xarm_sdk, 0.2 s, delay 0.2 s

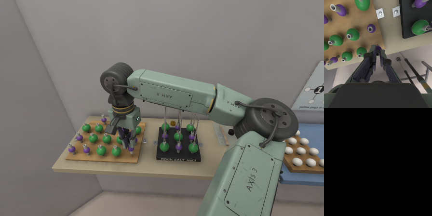R 596 157 90, 1 0 -100, -26 -97 0, 9. Camera 243 8 501, 81 8 -58, 9 -100 0
arm.set_servo_cartesian([596.5, 156.8, 90.5, -179.8, -0.3, -15.0])
arm.set_gripper_position(60)

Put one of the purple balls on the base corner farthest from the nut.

arm.set_servo_cartesian([603.3, 115.3, 171.6, -179.8, -0.3, -15.0])
arm.set_gripper_position(57)
